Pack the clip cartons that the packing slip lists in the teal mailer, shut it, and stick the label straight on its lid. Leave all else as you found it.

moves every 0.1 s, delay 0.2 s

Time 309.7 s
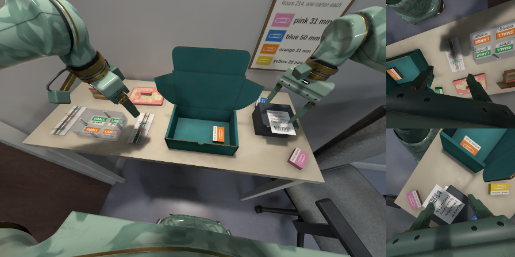C556 R570581327476596485440497580081e617533272 L448572322509599513421500561080e377531287

R487506550497513502500
R471504544498510501500
R457502533
R449501523501501500500
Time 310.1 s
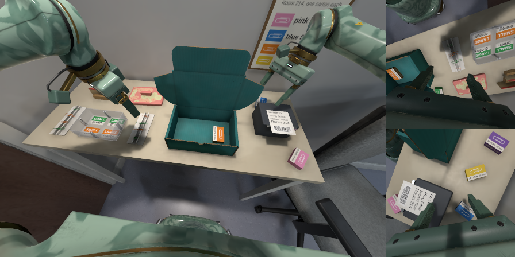C556 R566583348469594485457501590081e600534287 L448572322509599513421500561080e377531287

R445500519
R447500516
R467500510
R487499503
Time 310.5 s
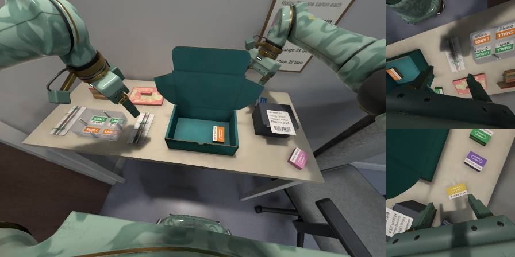C556 R545584357469594485458500591081e581534296 L448572322509599513421500561080e377531287

R499499500
hold
R499503500
R500517498500497500500
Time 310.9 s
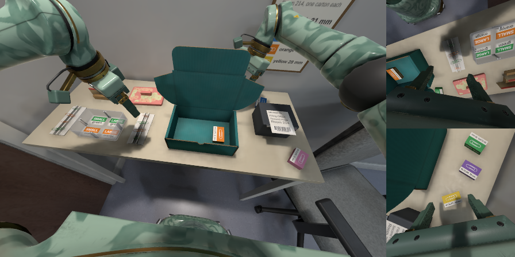C556 R542584358469594486458500591081e578534297 L448572322509599513421500561080e377531287

R502533497500495500497
R502542497500494500500
R502541497500494500500
R501531497
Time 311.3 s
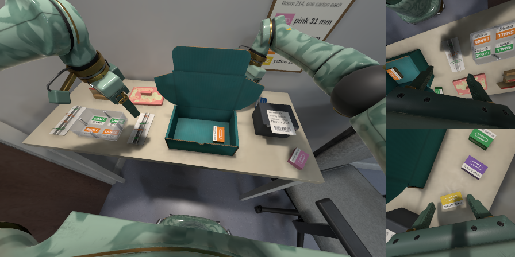C556 R542596358470594483452500588078e577540297 L448572322509599513421500561080e377531287

R501520499
R500508500
hold
R500499499
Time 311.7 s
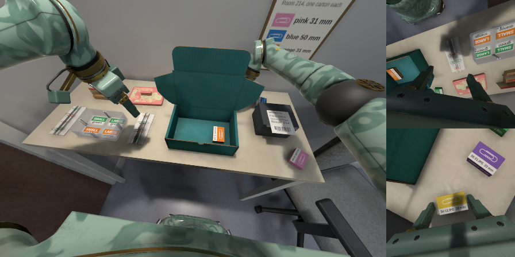C556 R543606357470594483450500586078e575545297 L448572322509599513421500561080e377531287

R500499499500499500497
hold
R500499500500500500497
hold
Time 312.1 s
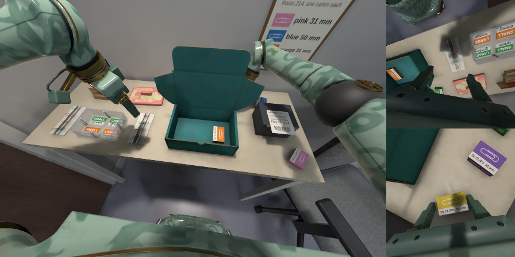C556 R543606357470594482449500586075e575545297 L448572322509599513421500561080e377531287

R500500499501500500497
hold
R500499499500500500497
hold
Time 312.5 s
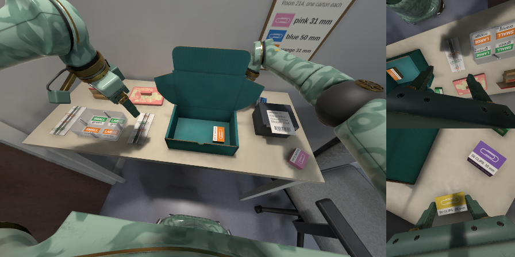C556 R543606357470594483449499586069e576545297 L448572322509599513421500561080e377531287

R500495500500500500497
R500476500
R501455499
R502444496
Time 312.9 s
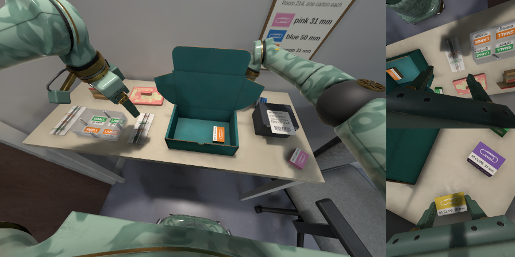C556 R543602357470594483449500586065e576543297 L448572322509599513421500561080e377531287

R505447491e517475496
R515462479499503500500e538487486
R525477466500506500500
R531489457500506500500
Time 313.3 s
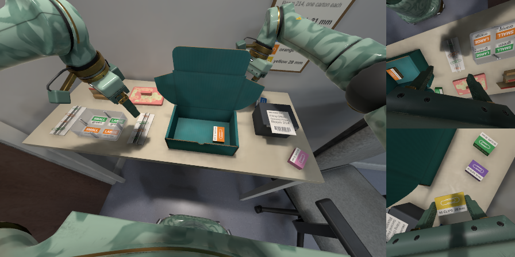C556 R546581353470594483451500587065e587533294 L448572322510599513421500561080e378531287

R533495453499506500500
R532499453499507500500
R532500454499507501500
R533500453499506501500
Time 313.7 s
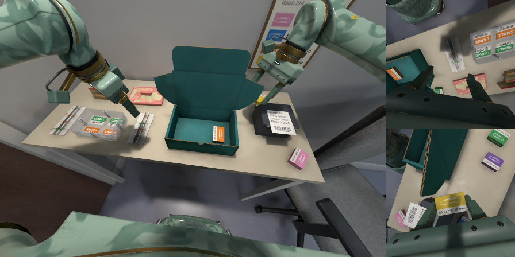C556 R559578334469594487460499591065e611534279 L448572322510599513421500561080e377531287

R533499453499506500500
R532499454499506500500
R529499455499506500500
R516501458499508500500
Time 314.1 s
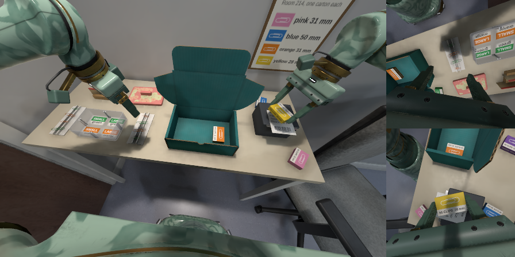C556 R572577314467594490469499595065e627536258 L448572322510599513421500561080e377531287

R498502465499510500500
R474501484499509500500
R455502502499507500500
R446503511500506500500
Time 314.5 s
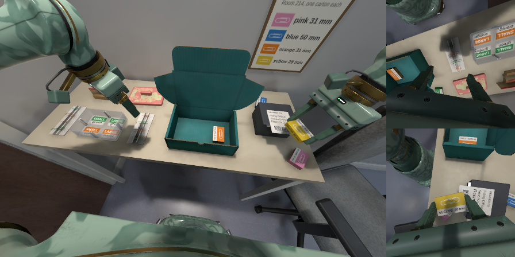C556 R571578301467594494481500598065e632537247 L448572322509599513421500561080e377531287

R444502512500507501500
R444501512500507501500
R444501513500506501500
R443502513500506501500
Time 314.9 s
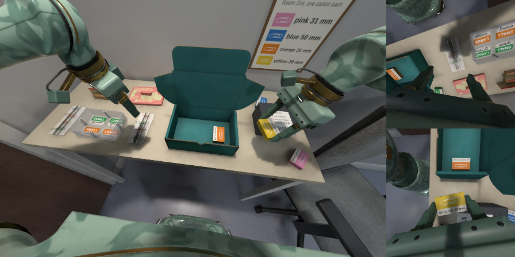C556 R549579306466594497491500600065e623540264 L448572322509599513421500561080e377531287

R444502513501507501500
R444502513501507501500
R445502513500507501500
R445502513500506500500
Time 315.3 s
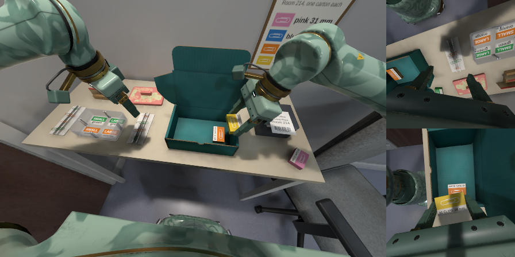C556 R522580312466594500502500600065e607543281 L448572322509599513421500561080e377531287

R445502513501506500500
R445502513501507501500
R448502511501507501500
R468501507
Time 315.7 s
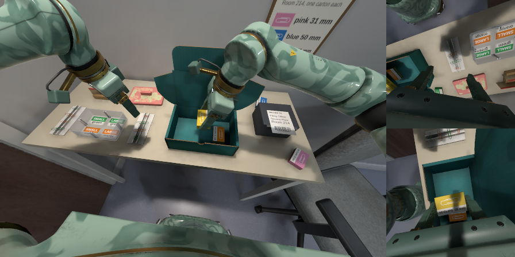C556 R501581317466594503510500599065e587543293 L448572322509599513421500561080e377531287

R488500503
hold
hold
hold
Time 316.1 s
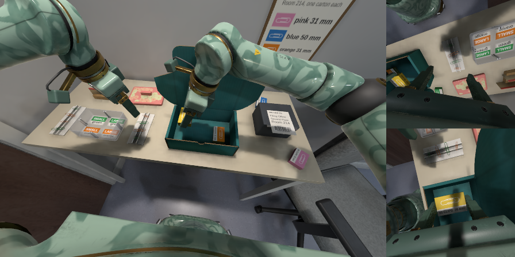C556 R493581319466594505513500599065e579543296 L448572322509599513421500561080e377531287

hold
R496517500
R492535499
R494543499
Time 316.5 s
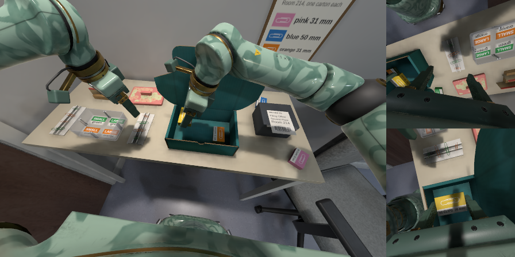C556 R492587320466594505513500599065e579545296 L448572322509599513421500561080e377531287

R498541499e498528494
R500532499
R500522499500500500509
R500511500
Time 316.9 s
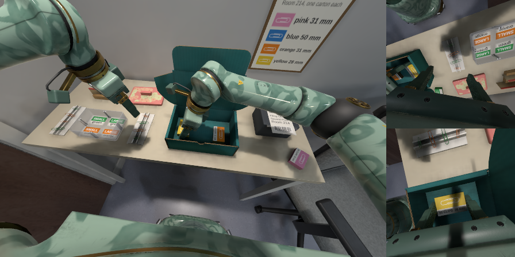C556 R491603319466594505513500599066e577556294 L448572322509599513421500561080e377531287

hold
hold
R500495499
R500477499
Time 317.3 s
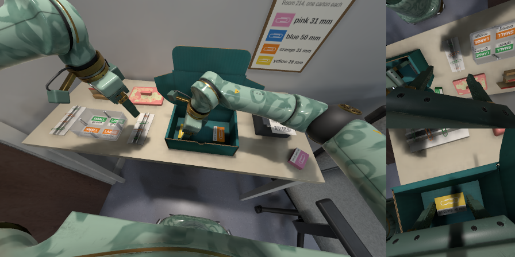C556 R491605319466594505513500599074e577557293 L448572322509599513421500561080e377531287

R501456499
R504446498
R509450496500499499497
R526465492501493497500
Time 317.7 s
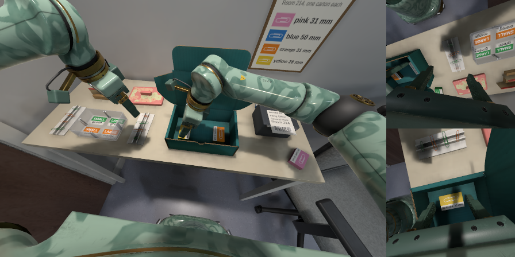C556 R491589319466594505513500599074e578548295 L448572322509599513421500561080e377531287

R543482489502488495497
R552493486503486494500
R553498485503485494500e541492481
R554500485503485494500
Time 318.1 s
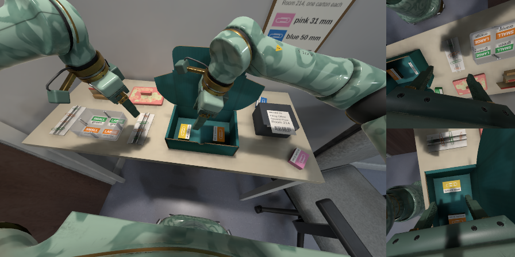C556 R507579315471596504499496600068e590539292 L448572322509599513421500561080e377531287

R555501485503485494497
R555500486503486493500
R555500486502486493497
R554500486502486493500
